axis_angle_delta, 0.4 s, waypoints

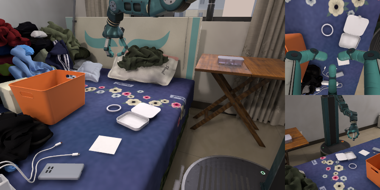R 694 -158 739, 0 -1 -100, -87 50 0, 27, tips 0 -22 136, 19 11 137, -19 11 137. Camera 220 572 903, 36 -84 -40, -92 -40 1

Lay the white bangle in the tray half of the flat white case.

position: 0.0 0.0 -9.5; gripper: 2.8; thumb: 0.0 0.0 0.1; index: 0.0 -0.1 0.0; middle: 0.0 -0.1 0.0
